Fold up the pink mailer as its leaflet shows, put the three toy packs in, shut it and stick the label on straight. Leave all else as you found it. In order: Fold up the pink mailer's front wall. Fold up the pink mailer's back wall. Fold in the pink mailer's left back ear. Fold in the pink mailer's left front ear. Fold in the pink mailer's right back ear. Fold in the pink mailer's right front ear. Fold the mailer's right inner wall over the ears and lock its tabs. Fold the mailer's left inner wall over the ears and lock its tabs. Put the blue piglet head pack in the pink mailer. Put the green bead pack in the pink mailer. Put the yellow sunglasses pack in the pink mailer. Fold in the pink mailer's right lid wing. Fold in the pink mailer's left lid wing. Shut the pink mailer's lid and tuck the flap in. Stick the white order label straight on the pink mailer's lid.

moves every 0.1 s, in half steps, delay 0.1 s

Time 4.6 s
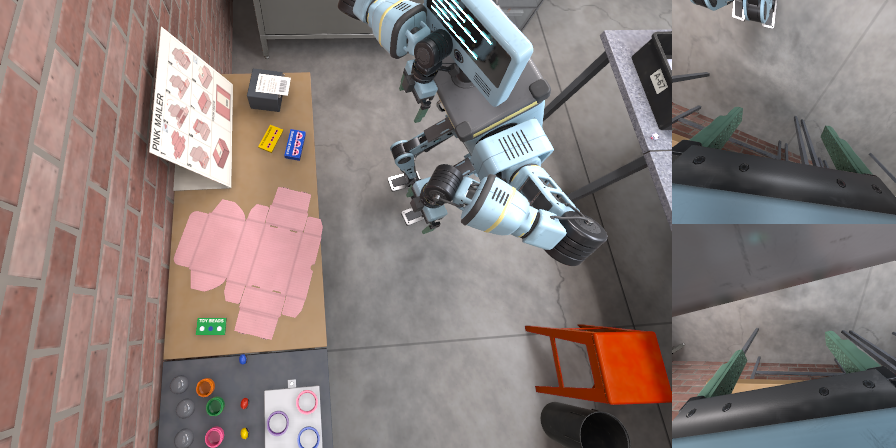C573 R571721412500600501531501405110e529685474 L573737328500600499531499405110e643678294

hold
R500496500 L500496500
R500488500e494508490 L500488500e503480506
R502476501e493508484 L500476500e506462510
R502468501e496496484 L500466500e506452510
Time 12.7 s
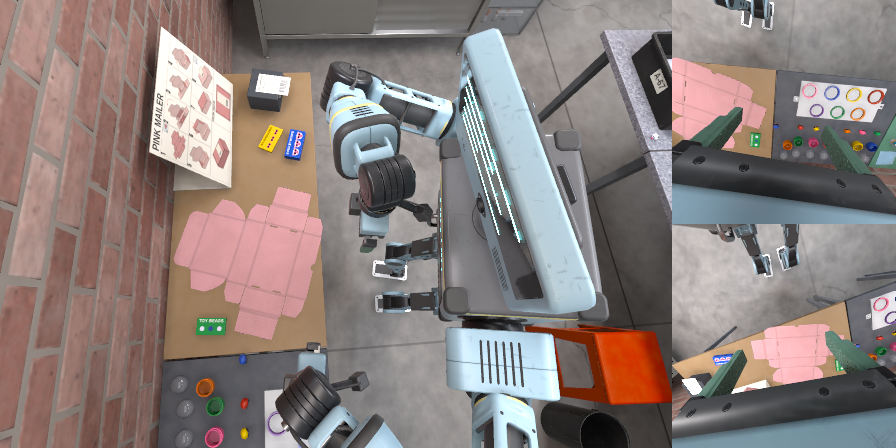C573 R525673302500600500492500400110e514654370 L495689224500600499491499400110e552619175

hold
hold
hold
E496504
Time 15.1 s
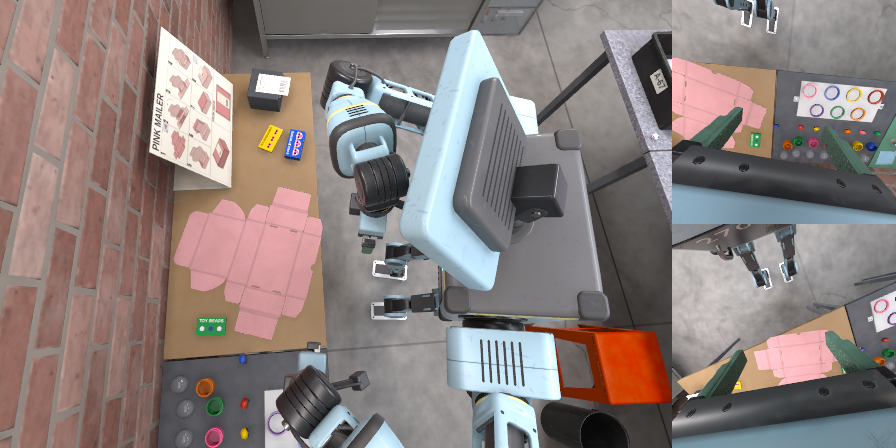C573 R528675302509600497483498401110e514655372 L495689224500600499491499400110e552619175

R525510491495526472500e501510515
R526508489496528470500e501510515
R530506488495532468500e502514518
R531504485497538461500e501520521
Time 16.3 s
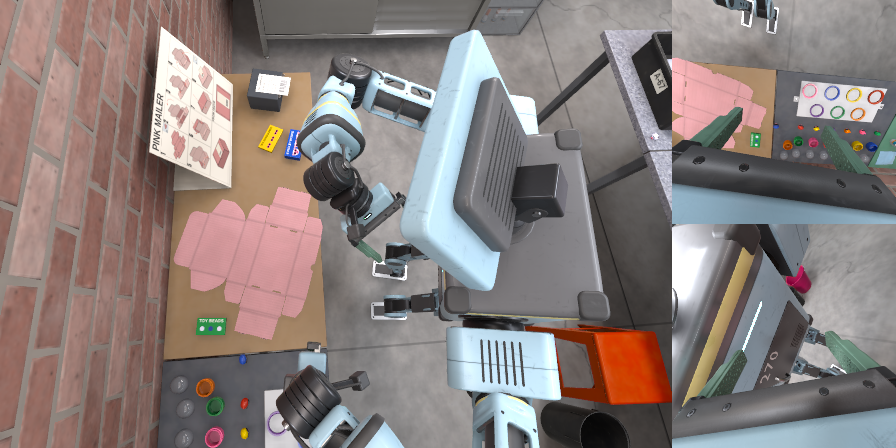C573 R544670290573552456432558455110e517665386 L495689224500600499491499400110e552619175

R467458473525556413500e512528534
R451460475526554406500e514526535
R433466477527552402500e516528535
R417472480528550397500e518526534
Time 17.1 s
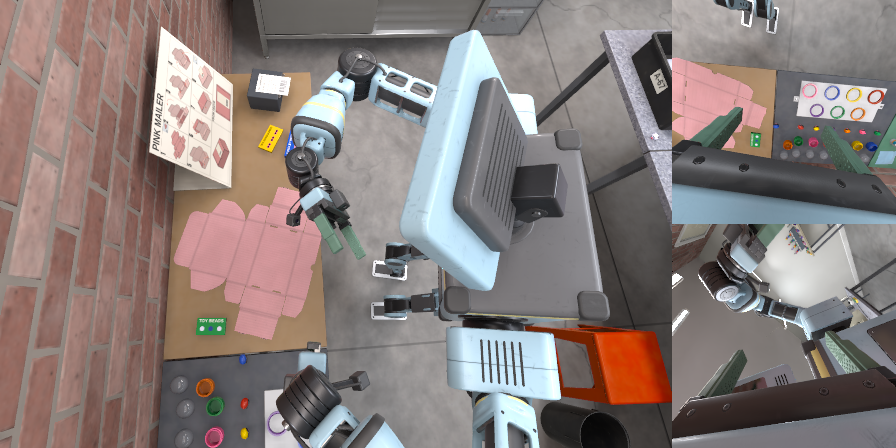C573 R512659282538482409557582508110e524676400 L495689224500600499491499400110e552619175

R362560529516540376500
R363574533509538376500
R366578524502538379500
R372570504495538389500
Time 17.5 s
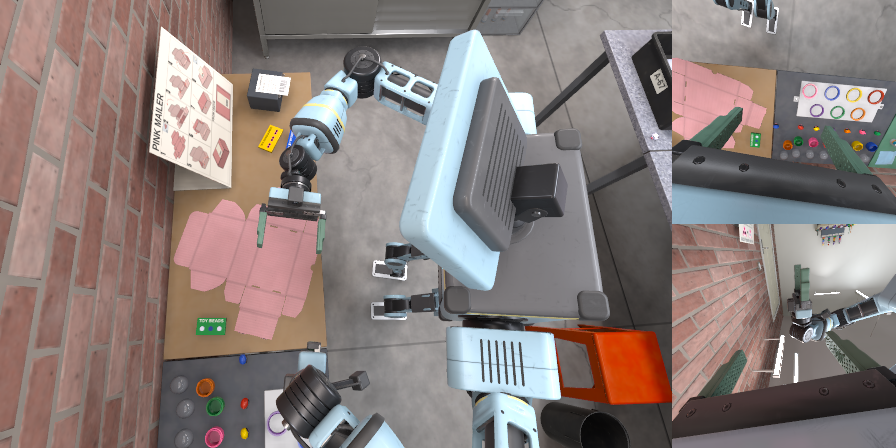C573 R482673288489479403599501488110e528682407 L495689224500600499491499400110e552619175

R383560486491534397500
R397560479486532401500
R412564480483532404500e480552450
R428574481482532407500e483550446
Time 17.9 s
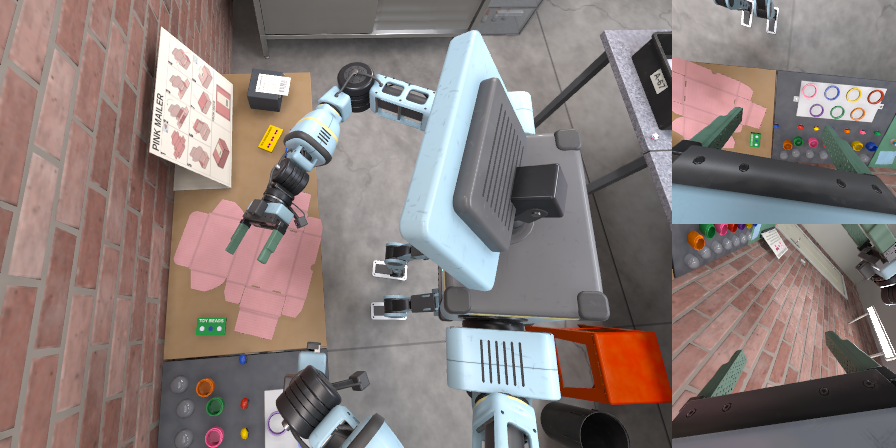C573 R457687285454497411565430469110e525688400 L495689224500600499491499400110e552619175

R443580482482532407500e485544446
R460582482481530409500e490540446
R478592480481530409500e492542448
R494588483482528413500e494536451
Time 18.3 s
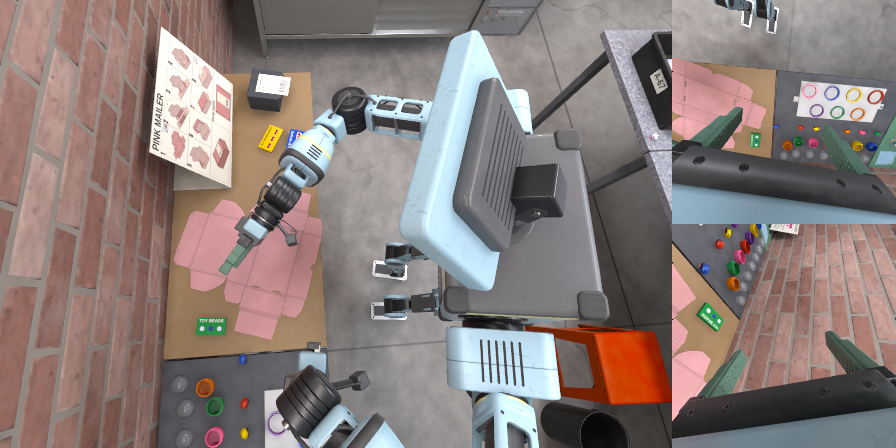C573 R446706282442524422495404474110e522698389 L495689224500600499491499400110e552619175

R505588490488528417500e498532458
R510584505493528424500
R514582523499528430500
R516580541503528437500
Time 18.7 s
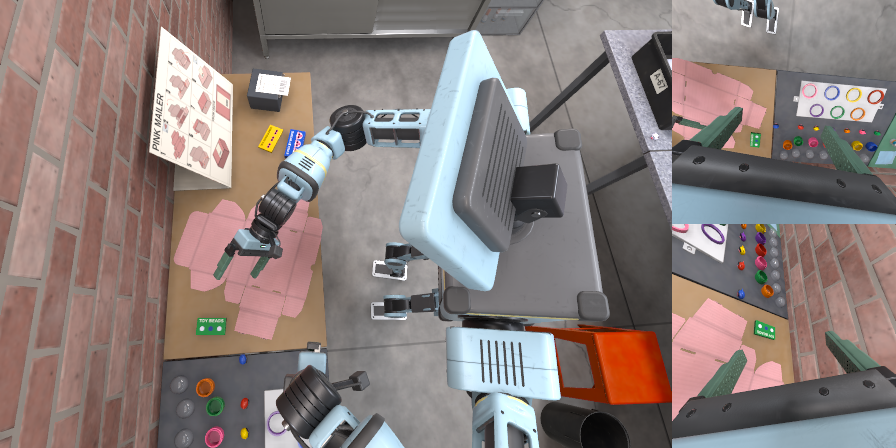C573 R447725281450552431436424489110e522705380 L495689224500600499491499400110e552619175

R519570548506528445500
R520564552507526449500
R524556549509524454500
R525548546511522458500e505508502
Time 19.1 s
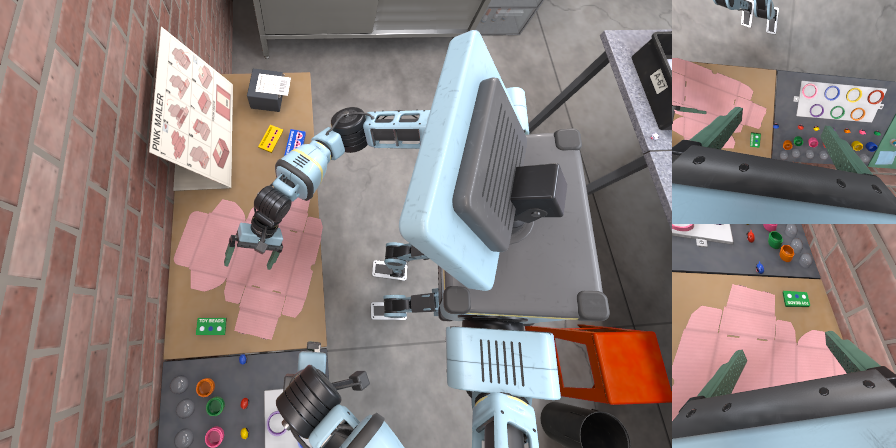C573 R451740292464574443410457503110e523707380 L495689224500600499491499400110e552619175

R525542542510520463500
R526536538507518466500
R525530534507516470500
R523524528506514475500
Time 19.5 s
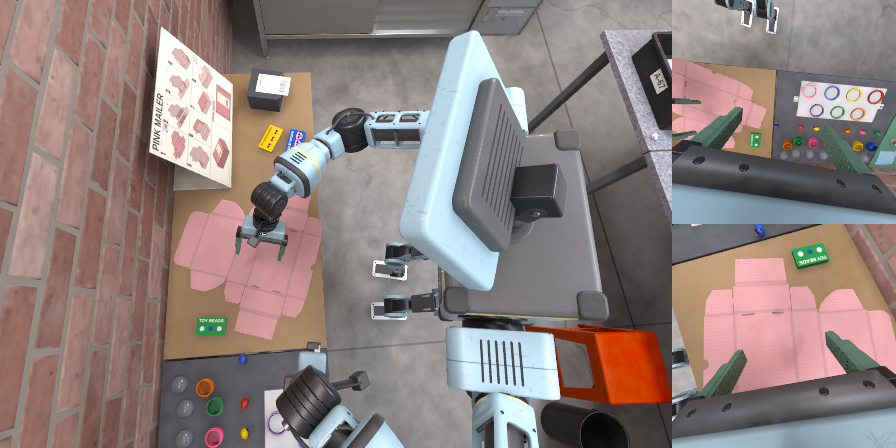C573 R457749300478585453402483515110e523708381 L495689224500600499491499400110e552619175

R519518525507512478500
R517514519507510483500
R514510514504508488500
R510508509502504493500
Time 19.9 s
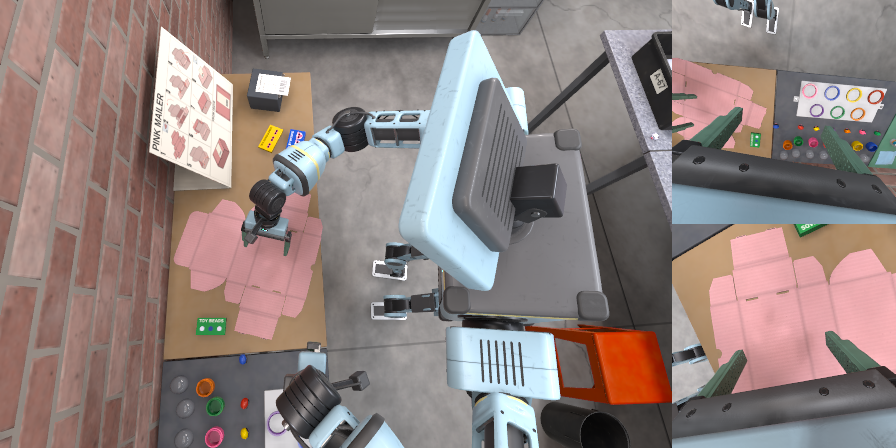C573 R461753305488590458403497523110e524708381 L495689224500600499491499400110e552619175

R504504505501502496500
hold
hold
hold
hold
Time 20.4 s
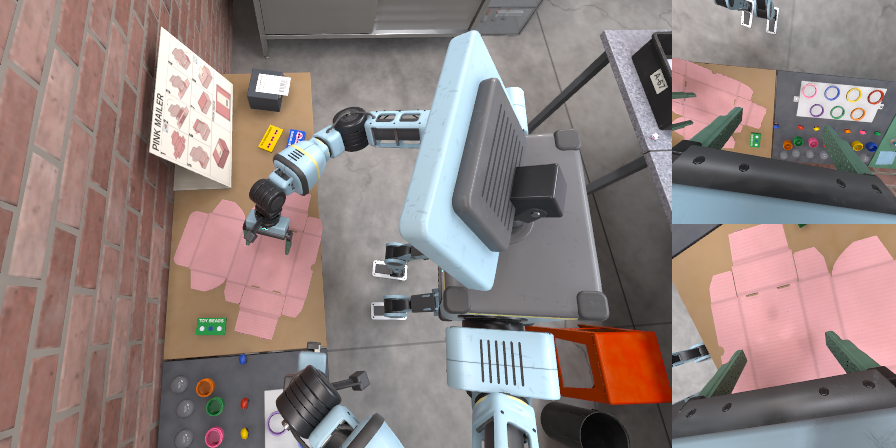C573 R462753306490591459403500524110e524709382 L495689224500600499491499400110e552619175

L499500498
L499502492500496500500
L502506480501490502500
L501512468501484502500
L504518456501478504500
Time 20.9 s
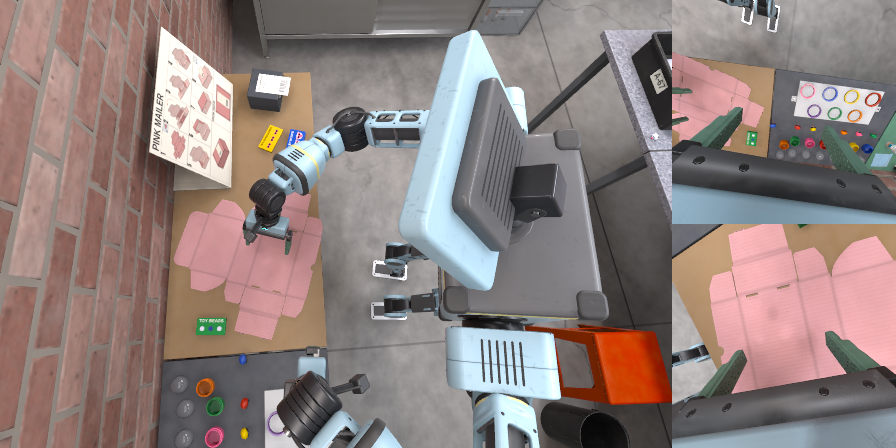C573 R462753306490590459403500524110e524709382 L495690221499600499496499400110e553620174

L506524449501472504500e527532463
L508530444501468504500e528542458
L512538443503464503500e531550455
L514546444505460502500e535556454
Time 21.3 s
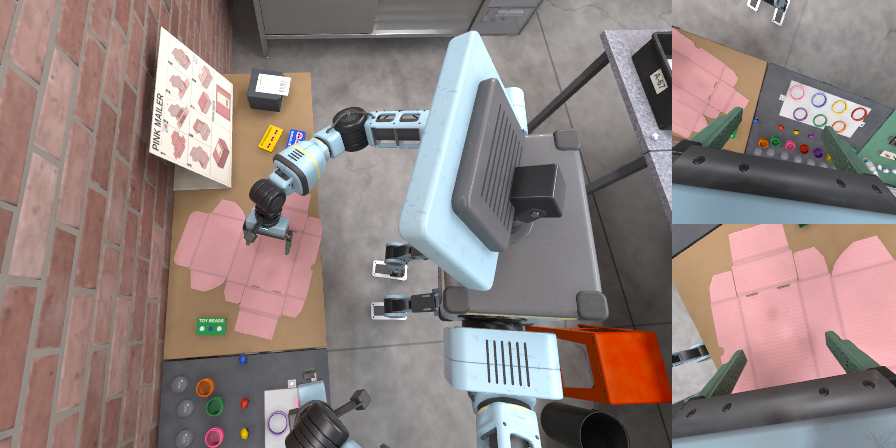C573 R462753306490590459403500524110e524709382 L496696210496600500518501402110e559627166

L516558450505458502500e532570453
L518566462507460502500
L519572474509460501500e527584461
Re503506497 L519578489511462500500e522592467
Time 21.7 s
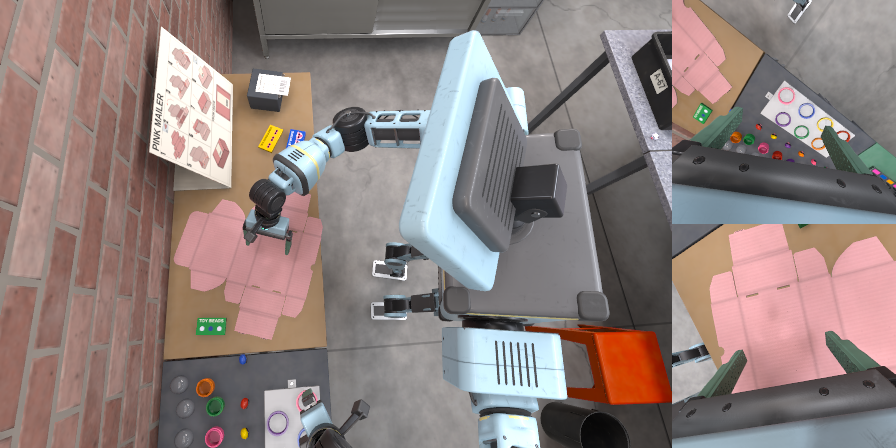C573 R462753306490590459403500524110e524709382 L500709200494600504548507412110e566641156

L517580507513464500500e516598473
L516580526515468499500e507600483
L513574542515472499500e499600490
L510568558515474499500e493602498
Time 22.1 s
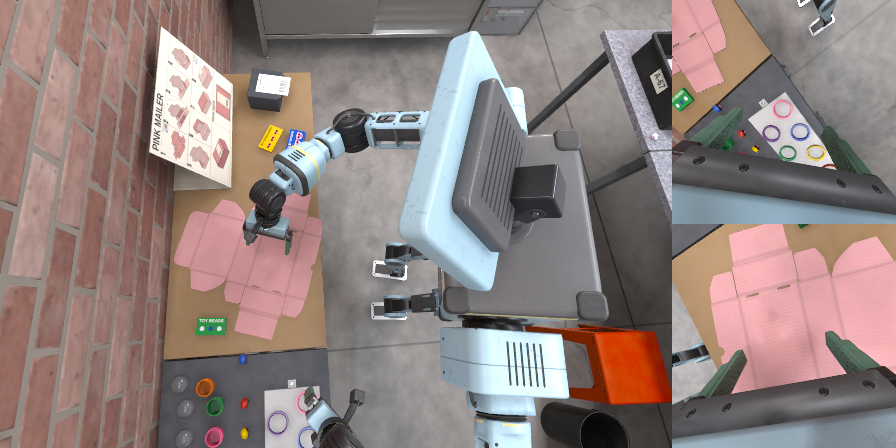C573 R462753306490590459403500524110e524710381 L504727203492599513569515429110e570663150

L507560569515478501500e487596505
L504552579515482501500e479590512
L503542582515484501500e476582517
L501530582515488501500e472570523
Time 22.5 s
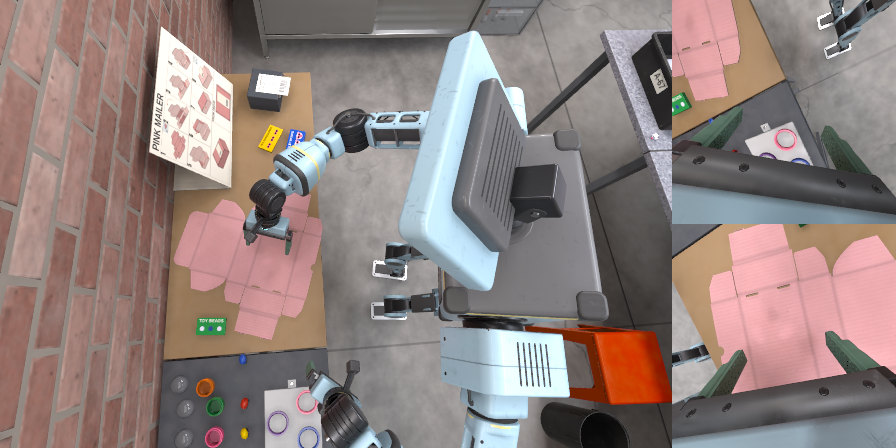C573 R462753306490591459403500524110e524710381 L505739219488597523579523443110e566684151

L504524579515490499500e471562525
L505516575511492502500e473552524
L504510564510494503500e474542522
L504504554509496501500e479532518
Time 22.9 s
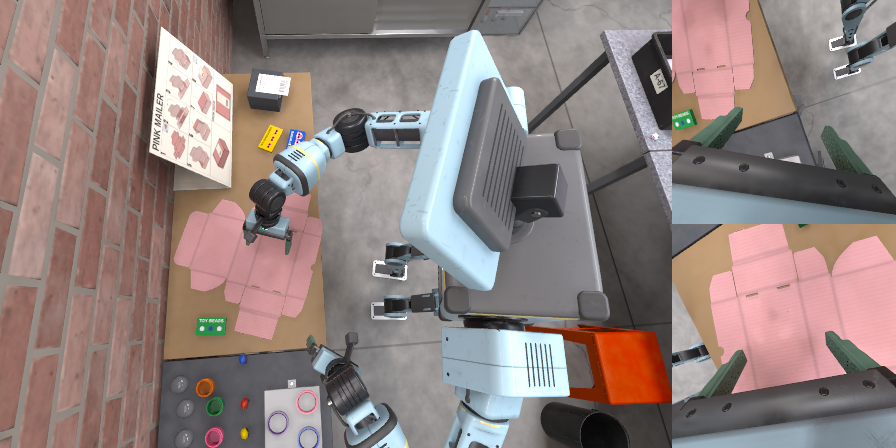C573 R462753306490591459403500524110e524709381 L506744236485594531582529451110e560698156

L504504541506498500500e484524514
L503500527505500502500
L502500512
hold
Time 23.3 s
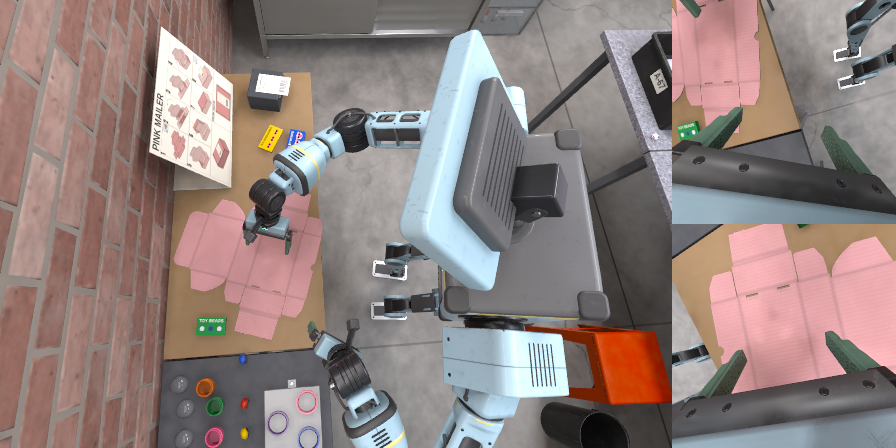C573 R462753306490590459403500524110e524709381 L507744244484592535583532454110e556704160

hold
L505510539504490499500
L508520578508478497500
L510524596510476499500
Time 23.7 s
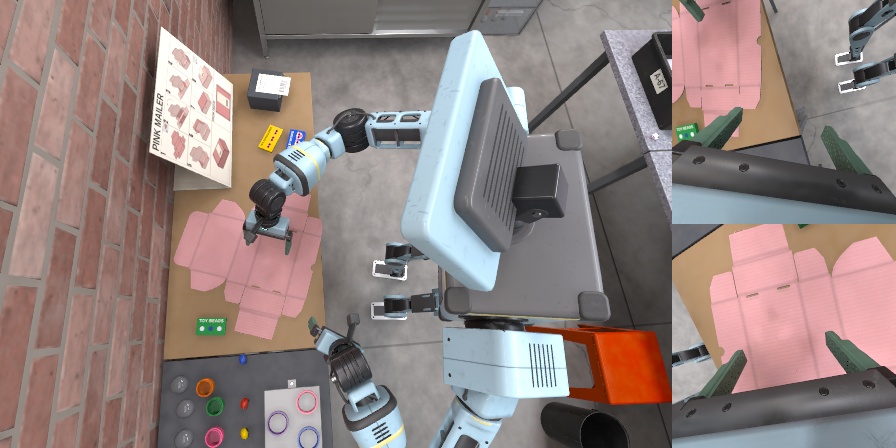C573 R462753306490591459403500524110e524709381 L508746250483592536585532459110e555707162

L512522593510476499500
L513522591508476499500
L513522591508476499500
L511522592510476499500
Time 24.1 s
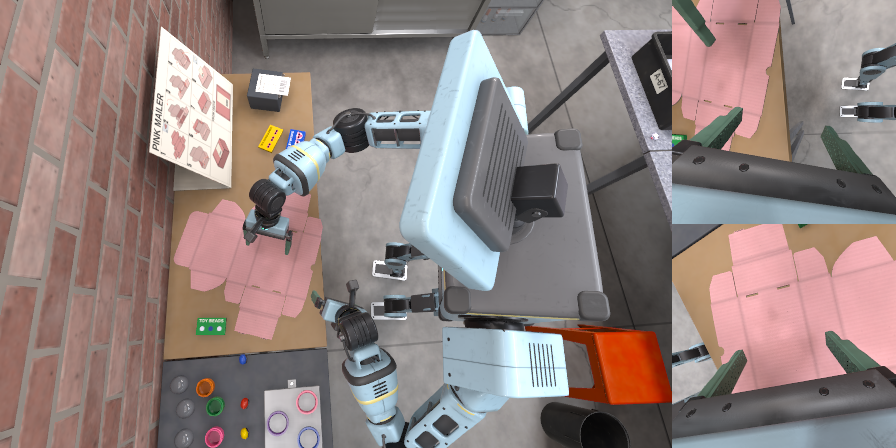C573 R462753306490591459403500524110e524709381 L510751270476589539591534478110e549725178

L510520583510478499500e490554580
L507512550506486498500e494530549
L502504516
hold
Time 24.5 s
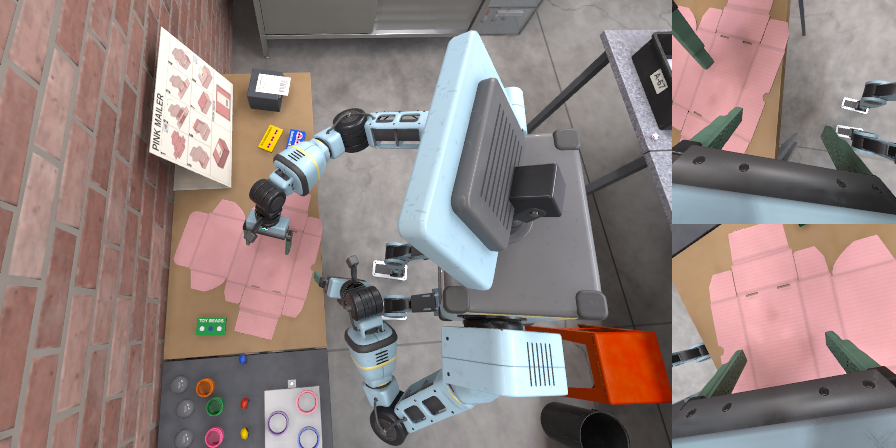C573 R462753306490590459403500524110e524710381 L512754284472587540594534492110e547737194

hold
hold
hold
R501518497500500500460 L508514506500500513460e529516503
R502538495502500499460 L515528512502500523460e559532505
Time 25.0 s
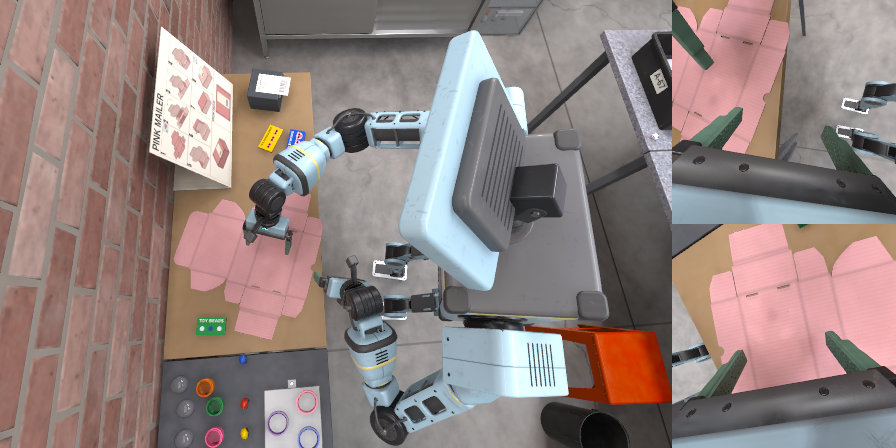C573 R462753306490590459403500524110e524710381 L512755284472587540594534492110e547737194

R506546492502500499460 L518534515503498527460e565532503
R504542492500500500462 L518532515504498528460e568526501
R502542493 L517532513502500529460e575526503
R502540493 L517532513501500527467e572520500
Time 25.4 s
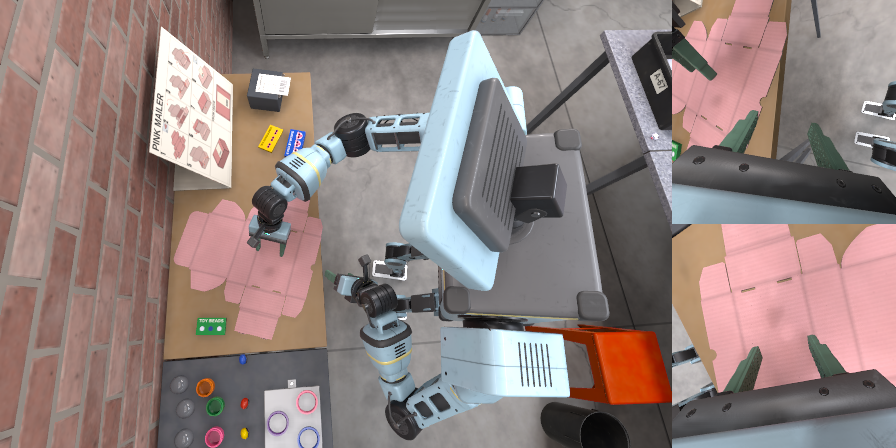C573 R462762305490591459403500524057e525713379 L515761287456580542586551493063e560743195

R503536497 L519532512501500527500e573516502
R500526500 L517528513503500527500e574514506
R500526500 L512518509502500516500e553508505
R504524499 Le518502502
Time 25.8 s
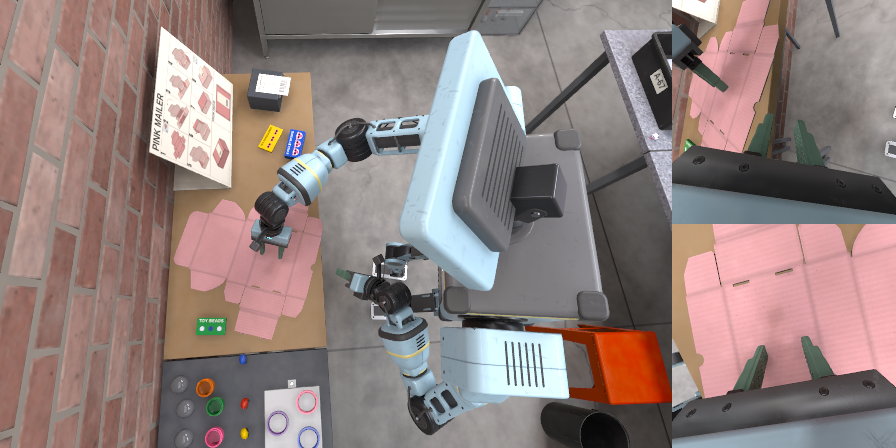C573 R463770304490591459403500524048e527716377 L519768290441569543574567493030e576747196

R517514500500496500500 L497500499
R535514503502490499500
R544514504502488499500
R546514505501490497500
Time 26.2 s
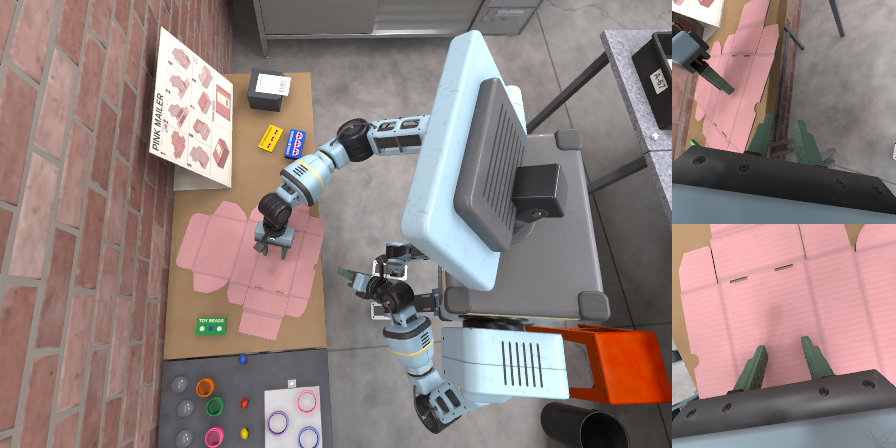C573 R466771304491590459402500521048e528717378 L520769290440567543572569493030e578747196

R544514504501490497500
R544514504502490499500
R546514503502488499500
R544514504501490497500
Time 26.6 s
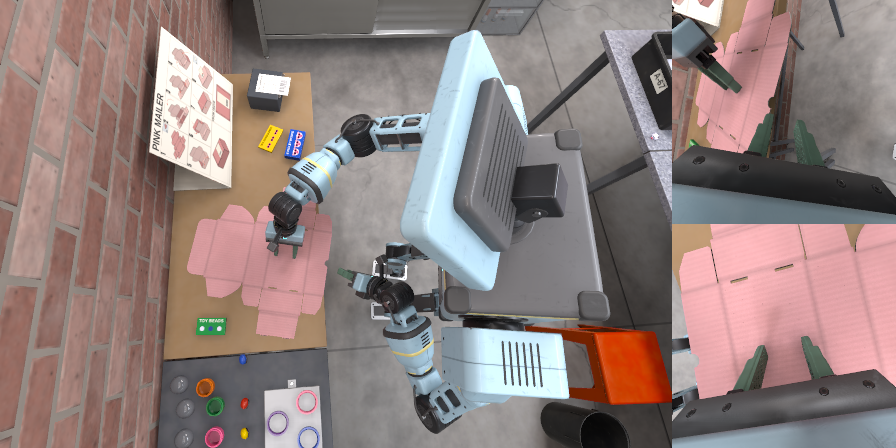C573 R475771304494590458401499514048e531719383 L520769290440567543572569493030e578747196

R529514503501494497500
hold
hold
hold
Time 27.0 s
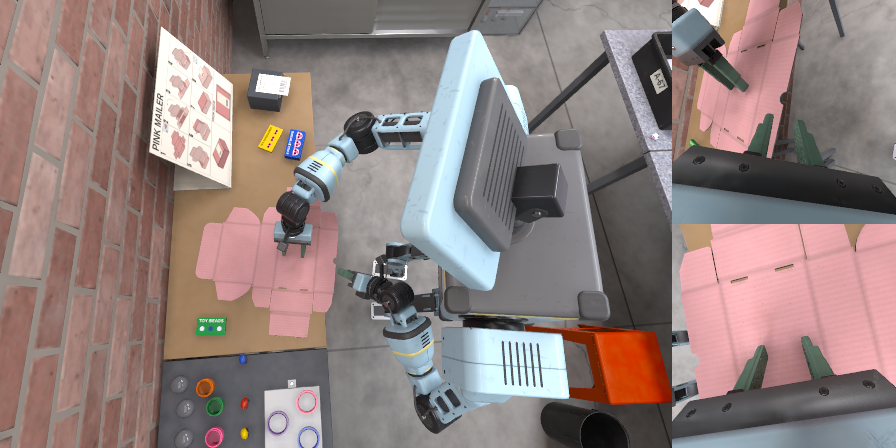C573 R480771304496590457400500509048e533720386 L520769290440567543572569493030e578747196

L489508498
L478516497
L480524497
L483528500
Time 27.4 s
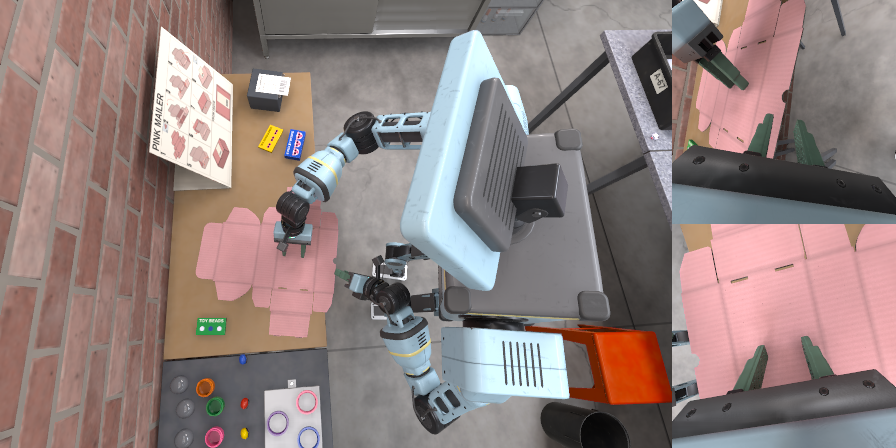C573 R480771304496590457400500509048e533720386 L517771290440567543572569493030e577747196

L473514501e481498500
L459496504e465498504
L463478504e466498506
L472464504e470500506
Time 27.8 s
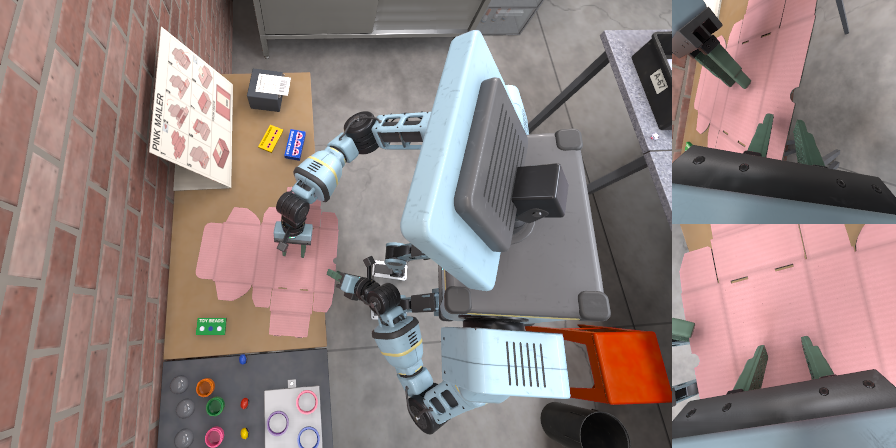C573 R480771304496590457400500509048e533720386 L511773290440567543572569493030e573746196

L475454502e470500506
L472452504501500502500
L463454504
R510514499501498497500 L455460505
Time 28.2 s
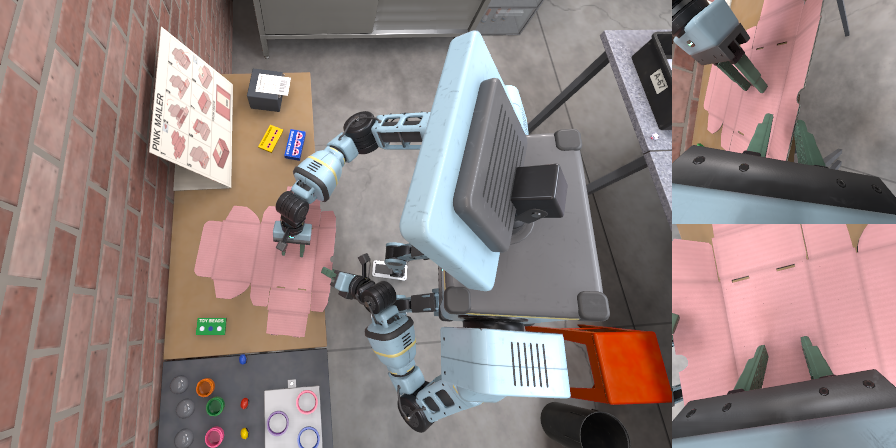C573 R479771305495590458400499510047e533720386 L507764291441568543573568493031e567746198

L450472507
L447484506e462494511
L445498507e465492508
R508514497 L450508507
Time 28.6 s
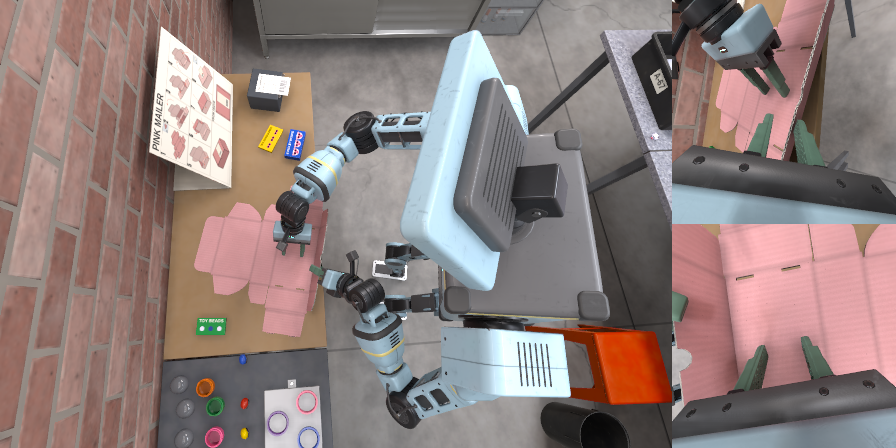C573 R480771305495591458400500510047e533720386 L497759291440568543572569493031e559745200

L482518504
L520524497
L539524495
L541522496
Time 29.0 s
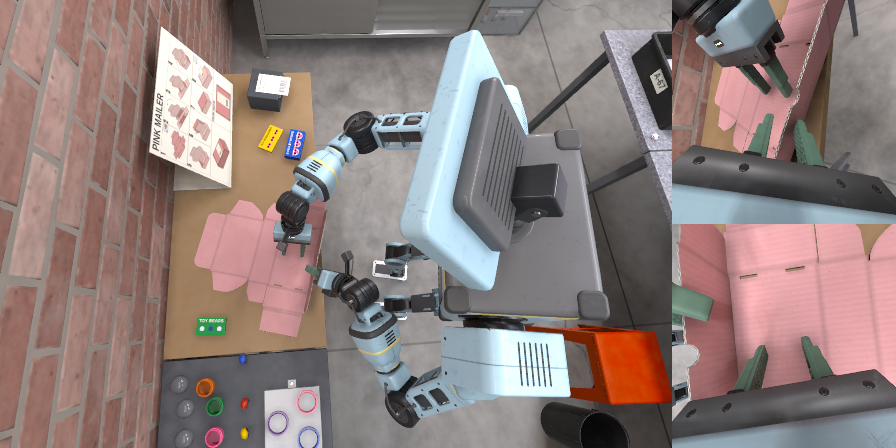C573 R480771305496590458400500510048e533720386 L496762292440567543572569493030e559745201

L542524498e535504486
L539522497500500500470e531502485
L520518497
L500514500
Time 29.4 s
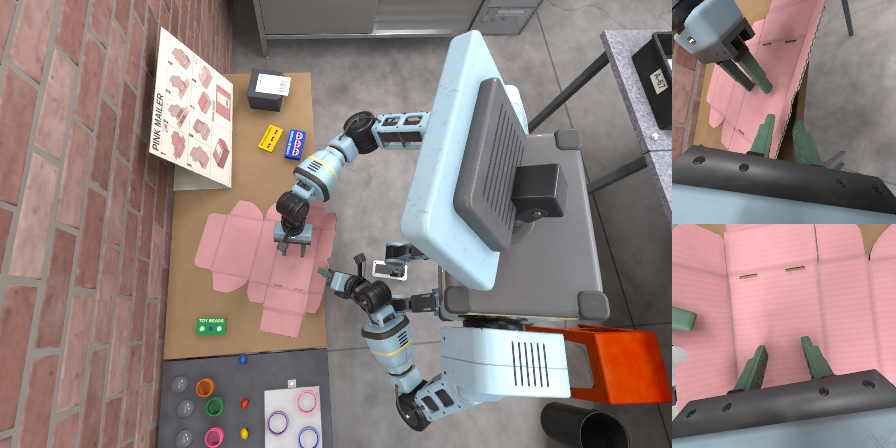C573 R480771305496590458400500509048e533720386 L505767291440567543572569493019e566746198

L492510501
hold
hold
hold
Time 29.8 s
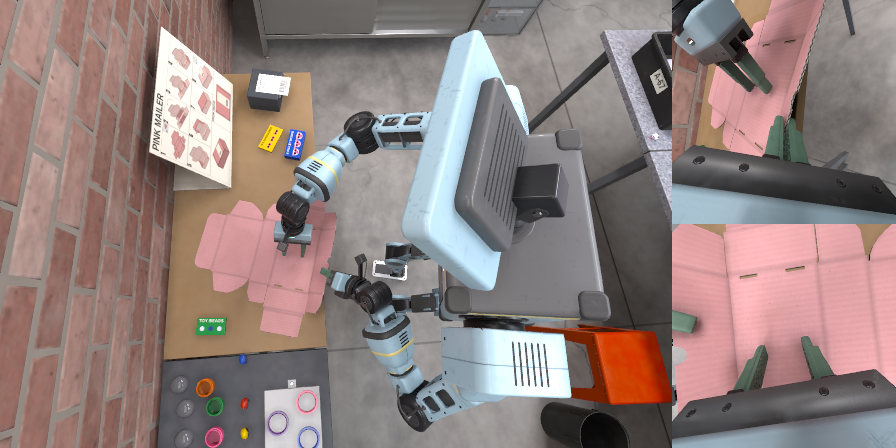C573 R480771305496590458400500509048e533720386 L504767291439566543570571493004e567746198

hold
R500472500494512494500e498490511
R497432503485522488500e498482524 L497512499502498495500
R491410516480524486500 L499504498504502505500
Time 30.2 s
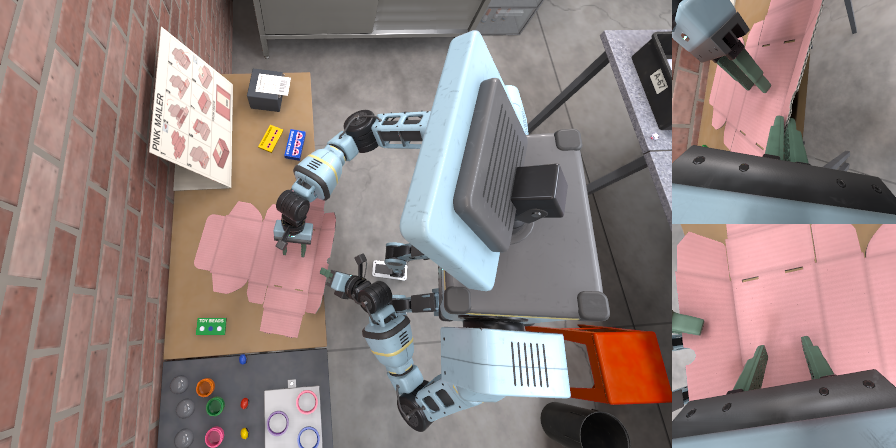C573 R480767305496589455401503515048e533720387 L504767291438566543570571492004e567746198

R494420536478520485500 L499496496506508517500
R495428553475514483500 L499488496508510523500
R497432565473512482500 L498480494507510527500e521488469
R497436569471510483500 L502476495504508530500e525490474
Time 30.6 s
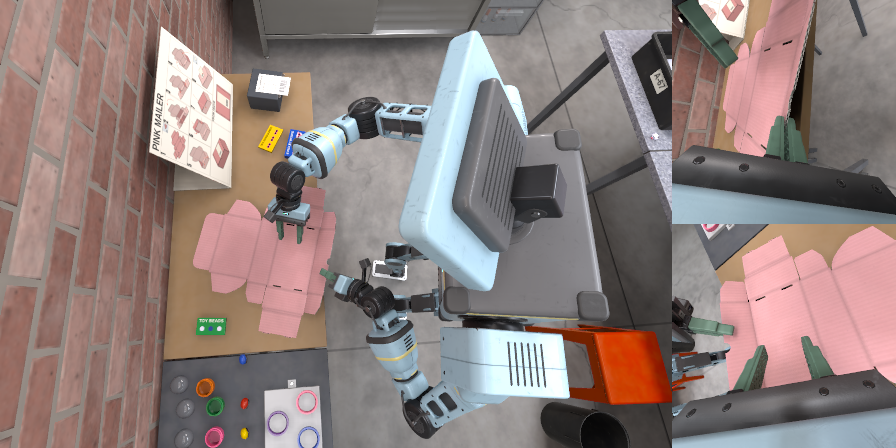C573 R479749314499580440405519526048e536716396 L503764290432555549559581491003e570745194

R497438571471510483500 L511474496505506532500e538494480
R497446569470510481500 L525470500507504532500e552500490
R498458573472512480500 L536466500506502530500e569504497
R497476575473512482500 L542462500506500530500e591506513
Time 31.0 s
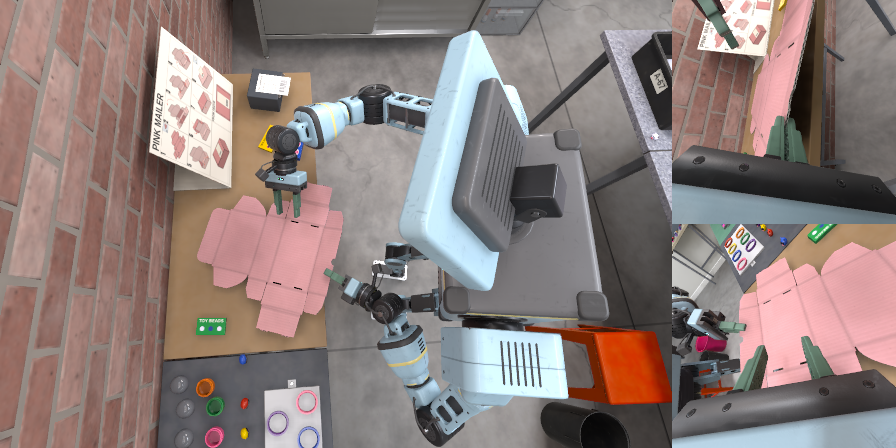C573 R478737329504565424412538528048e542714407 L507759290424536554538592492003e578744190

R496490580471510483500 L543464502506498530500e598504519
R496506580471510483500 L528480501503498520500e564500514
R496512580473510482500 Le523500505
R494514580473510482500
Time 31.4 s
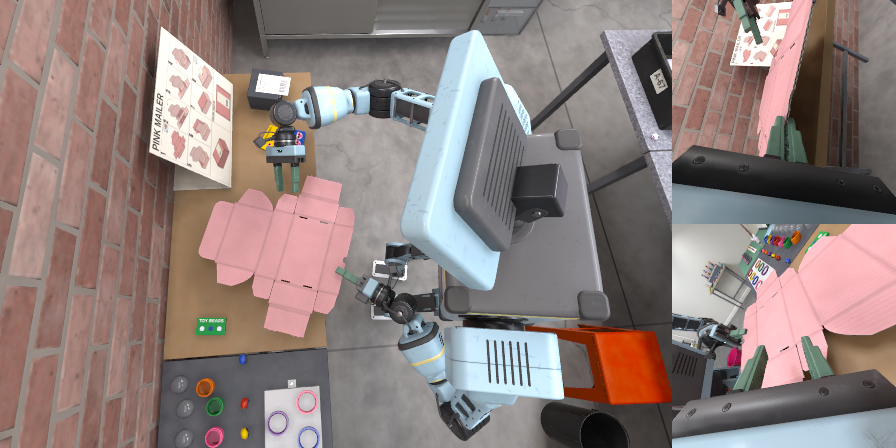C573 R477735347504546411420555525048e549715412 L515752290419521554522597495003e595744192

R494518574473512482537
R496532542476510485500
R498552507480508486500
R498560488481506488500
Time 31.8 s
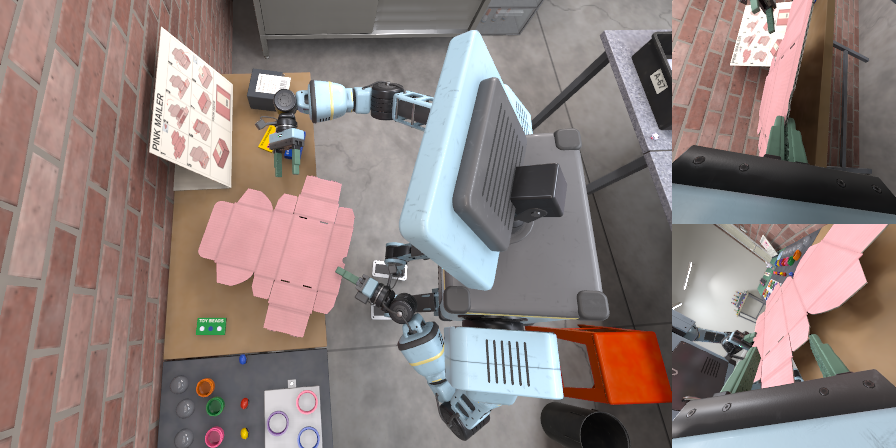C573 R476740359502527404429568518076e552718412 L514752290419522554523597495003e595745192

R500556487483506489500
R499534492491504493500
hold
R499500498500500500500
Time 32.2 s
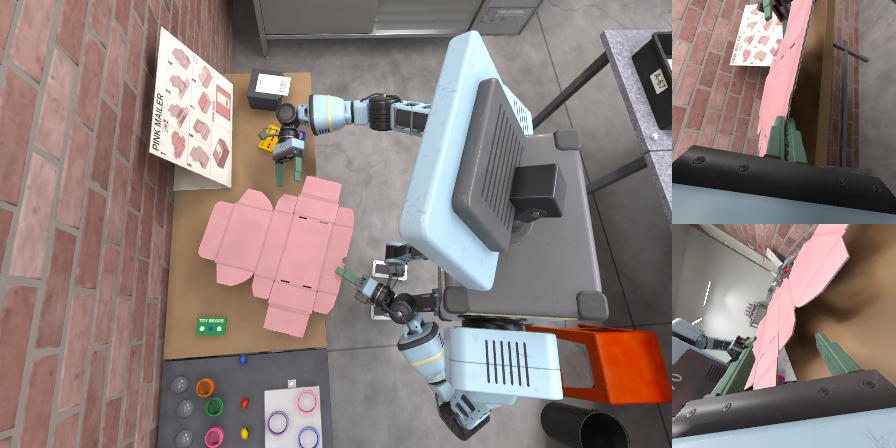C573 R475749357500518402435575514085e551723406 L514753290419522554523597495003e595745192

hold
R500504500
R504516499500506500500
R504528492500510500500
R496522465
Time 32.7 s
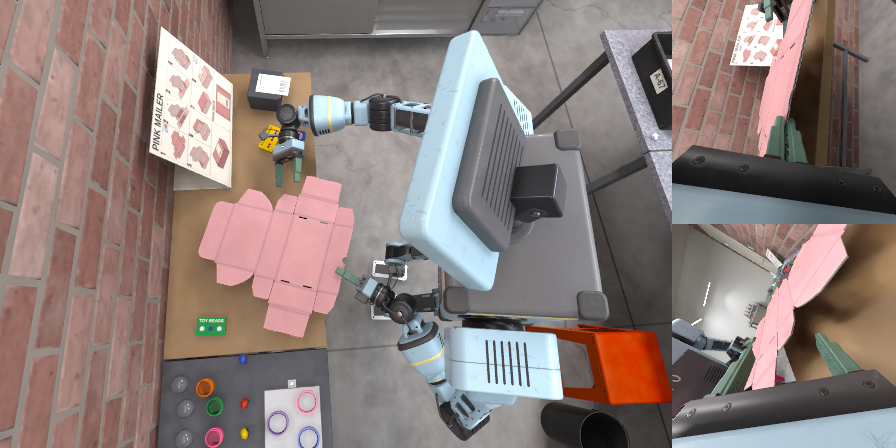C573 R476751357498518402435575515085e552724406 L514753290419522554523597495003e595745192

R486506437
R481500426
R480500424
R481502426e482506472
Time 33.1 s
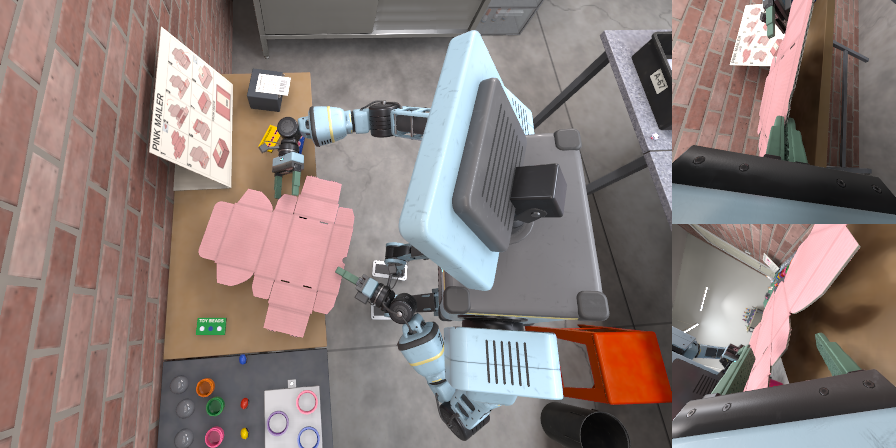C573 R473753346496517402435575516085e552728402 L514753290419522554523597495003e595745192

R483500432
R489500457 L496506501e508502506
R497500486500502500479 L494514502e514502510
R500500500 L494516502e512502511
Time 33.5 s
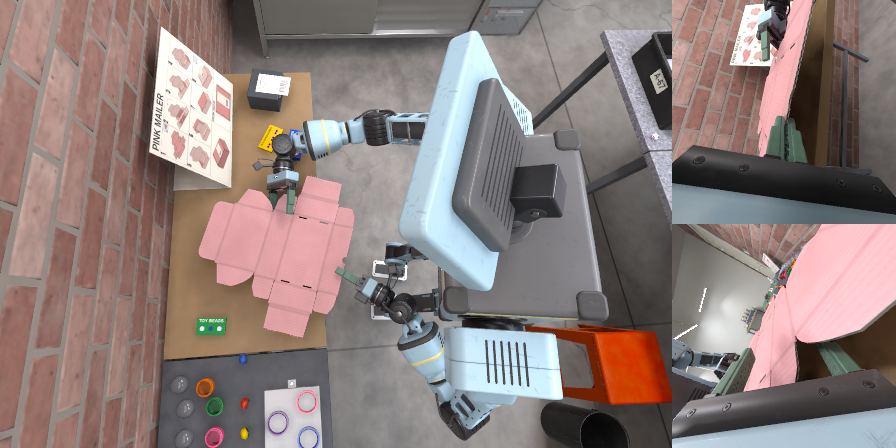C573 R470753332496518402435575516085e548729396 L514753290419522554523597495003e595745193

R501500502500500500460 L494516502e509504507
L494518500e510504509
R502502499500498500467 L492516501e514504514
L488514502e518508521
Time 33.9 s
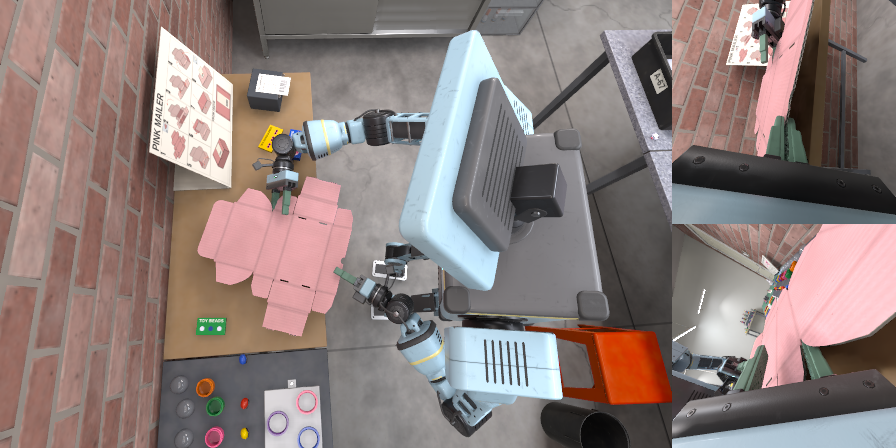C573 R469753333494518402435574517043e548729396 L513757290419522555523597495003e597745194

R501502497501500502471 L491516503502498499500e513508519
R495506498503500516500 L490516501500502494500e484502497
R486512496508500529500 L487510500497504486500e455498480
R480516497511502537500 L492510501498508482500
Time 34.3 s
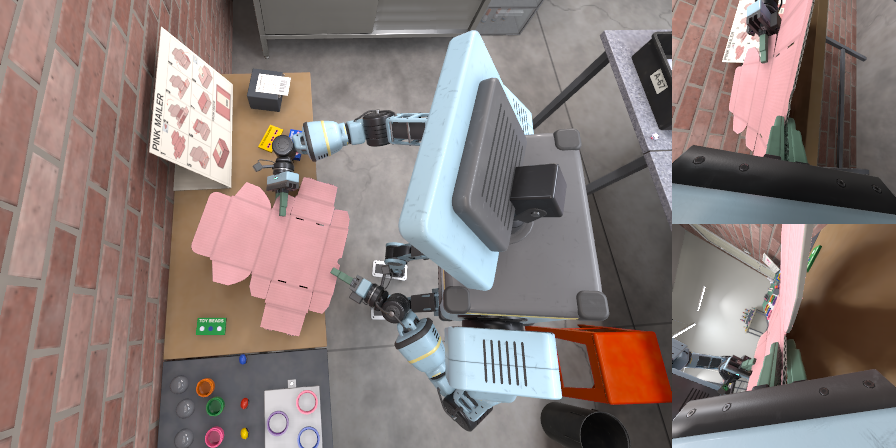C573 R470754331495518402432572516006e548729396 L511760291419523554524597495003e597746197

R478512499509502539500 L494512502499512479500
R478508499510502541500 L491516503499512473500
R480508498510504541500 L484522502496510465500
R489508498508504542500 L481526500495510461500
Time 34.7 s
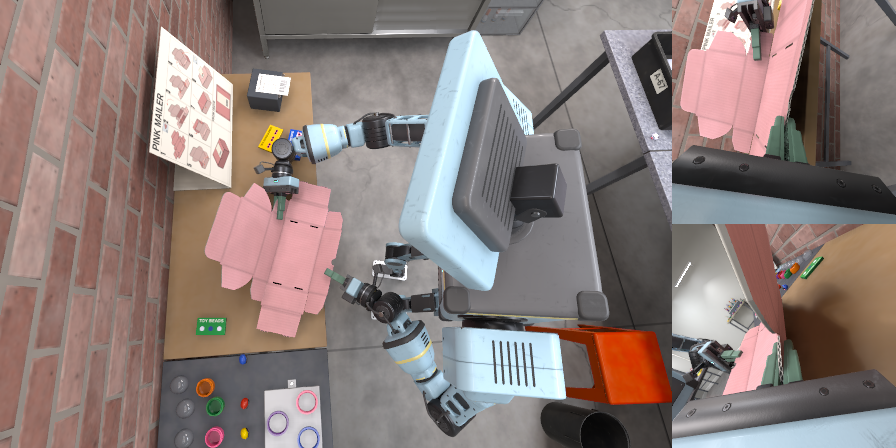C573 R467757330491523403417551520003e548730394 L506763290424537553539592491003e585746194

R499508498508502542500 L481524500495510461528e409478481
R506508500508502540500 L488510502495508461500e416480491
R512510498507500538500 L496496501495504461500e427480498
R514516497511500537500 L503472484494502464500
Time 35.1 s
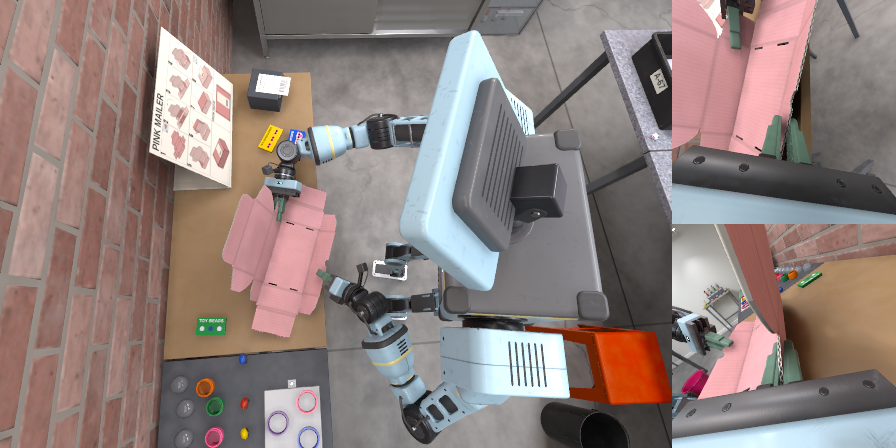C573 R467758329482525405406524524003e552733395 L501768290439559553562577485017e567743192

R512512498513500536500 L511454464492502465500
R508512497508498523500 L510448456494504464500
R502504499 L501450453496504465500
L478462448506506468500
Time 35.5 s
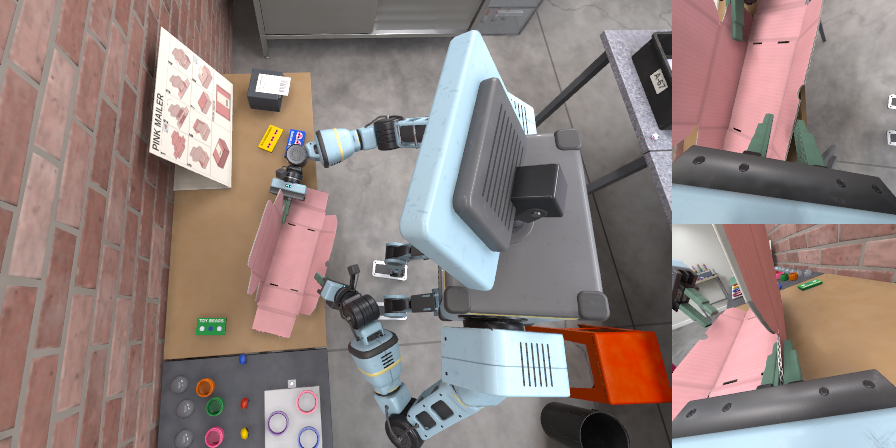C573 R469761329476526406403501525003e558736396 L503759284458576550580557481031e555737188

L453474444517508471500
L440480445522508471500
L438484450522508473469
L439496460524508472500
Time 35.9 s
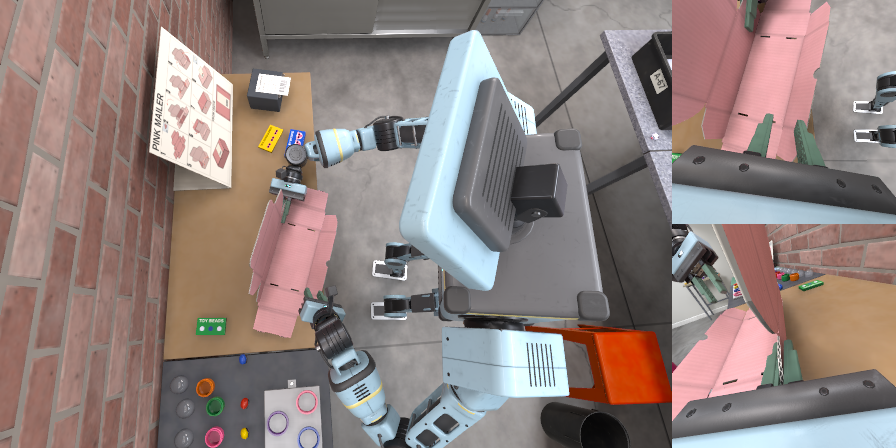C573 R469761329477525406403500524003e557736395 L494753272479578558590539481031e549726179

L441512470524508472500
L442524480524508472500
L444528486524508472500
L444530486522508473500
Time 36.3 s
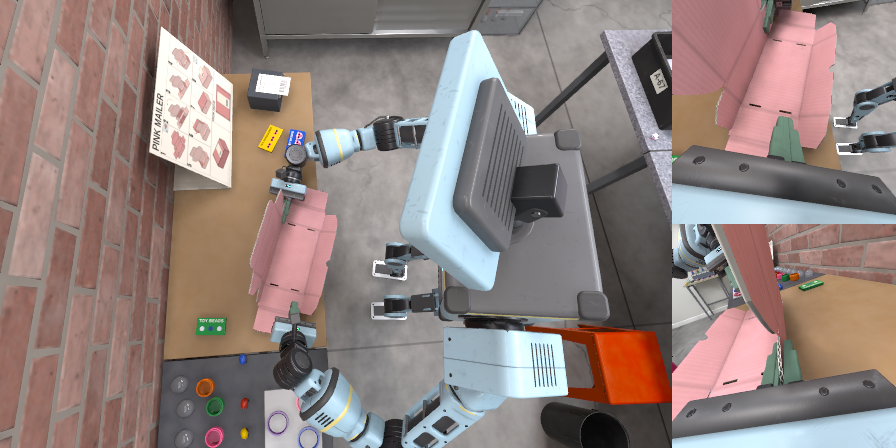C573 R469761329477525406403501524002e557736395 L481755264498569572595523481000e544725181

L443530484522506473500
L446528485519506476500
L451526487516506480500
L454522495513504483500
